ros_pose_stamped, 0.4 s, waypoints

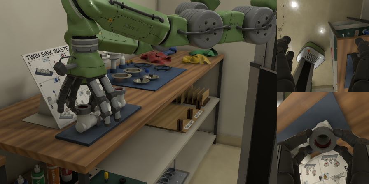R 653 -60 100, 0 0 -100, 97 25 0, 39, tips 19 -28 146, 18 28 146, -18 27 146, -18 -27 146. L 679 271 212, 0 0 -100, 62 -78 0, 126, tips 18 74 147, 18 -74 147, -18 -74 147, -18 74 147. Base. Camera 774 990 492, -28 -91 -31, -96 29 0
right_pose: {position: {x: 0.6529, y: -0.0603, z: 0.0996}, orientation: {x: -0.614, y: -0.789, z: 0.001, w: 0.002}}
right_gripper: {position: 0.0394}
right_thumb: {thumb_x: 0.0190, thumb_y: -0.0276, thumb_z: 0.1463}
right_index: {index_x: 0.0184, index_y: 0.0278, index_z: 0.1459}
right_middle: {middle_x: -0.0184, middle_y: 0.0268, middle_z: 0.1457}
right_ring: {ring_x: -0.0184, ring_y: -0.0269, ring_z: 0.1461}
left_pose: {position: {x: 0.6794, y: 0.2706, z: 0.2119}, orientation: {x: 0.944, y: 0.330, z: -0.001, w: 0.001}}
left_gripper: {position: 0.1261}
left_thumb: {thumb_x: 0.0184, thumb_y: 0.0740, thumb_z: 0.1466}
left_index: {index_x: 0.0184, index_y: -0.0741, index_z: 0.1465}
left_middle: {middle_x: -0.0184, middle_y: -0.0741, middle_z: 0.1465}
left_ring: {ring_x: -0.0184, ring_y: 0.0741, ring_z: 0.1465}
base: {forward: 0.0000, left: 0.0000, turn_left: 0.000}

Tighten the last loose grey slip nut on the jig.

right_pose: {position: {x: 0.6530, y: -0.0611, z: 0.1006}, orientation: {x: -0.756, y: -0.654, z: 0.002, w: -0.002}}
right_gripper: {position: 0.0252}
right_thumb: {thumb_x: 0.0181, thumb_y: -0.0276, thumb_z: 0.1463}
right_index: {index_x: 0.0184, index_y: 0.0277, index_z: 0.1468}
right_middle: {middle_x: -0.0184, middle_y: 0.0258, middle_z: 0.1457}
right_ring: {ring_x: -0.0184, ring_y: -0.0260, ring_z: 0.1461}
left_pose: {position: {x: 0.6793, y: 0.2696, z: 0.2121}, orientation: {x: 0.945, y: 0.327, z: 0.000, w: 0.000}}
base: {forward: -0.0001, left: -0.0005, turn_left: 0.000}
